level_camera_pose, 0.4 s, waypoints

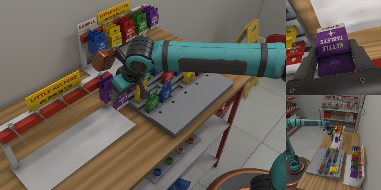R -60 667 731, -29 92 27, -68 0 -73, 57. Camera 854, 1 68 74, 100 -2 0
R485667433471592527432500427057

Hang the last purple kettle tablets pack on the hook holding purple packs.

R484667434471592527432500427055
